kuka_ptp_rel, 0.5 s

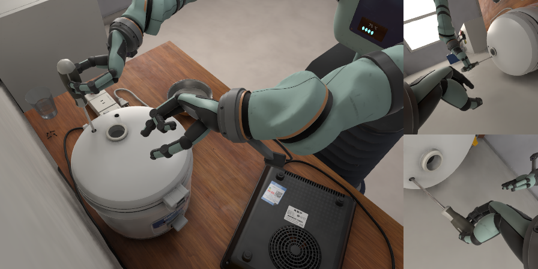R joints 65 58 -40 80 59 -22 -61, 742 -267 393, 97 -24 -8, 24 97 -2, 23, tips 13 20 105, 20 56 105, 5 56 105. L joints 127 24 -137 47 36 37 18, 723 -47 427, 85 -25 -47, 28 96 0, 15, tips 13 -20 104, 13 -59 105, 5 -37 62. Torso joints 242. Camera 834 185 778, -39 -45 -80, -76 65 1

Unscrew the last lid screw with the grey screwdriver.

R: PTP_REL {A1 -7.26, A2 -11.22, A3 20.37, A4 -0.34, A5 4.93, A6 -13.24, A7 -14.97}
R: GRIP(8.5)
L: PTP_REL {A1 0.02, A2 0.05, A3 0.02, A4 0.05, A5 0.01, A6 0.00, A7 -0.03}
L: GRIP(15.1)
